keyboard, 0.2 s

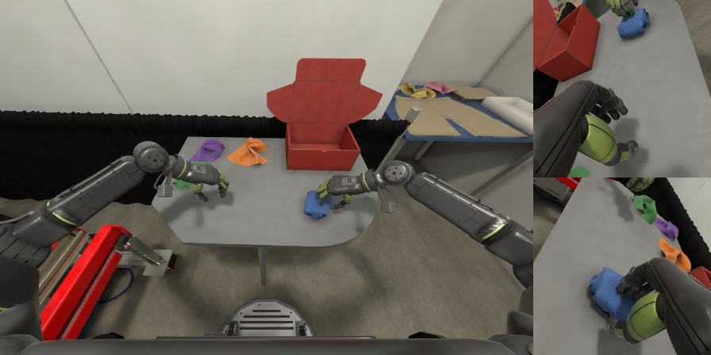R 220 522 346, -10 99 4, -94 -11 31, 38, tips 15 20 124, 21 73 125, 4 73 126, -13 74 122, -28 76 109. L -177 482 351, 0 100 0, -93 0 -37, 41, tips 15 -19 124, 21 -75 125, 4 -75 125, -13 -75 122, -28 -77 109. Base. Head 0 48. Camera 1361, 0 74 67, 100 0 0

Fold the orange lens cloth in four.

R> r2
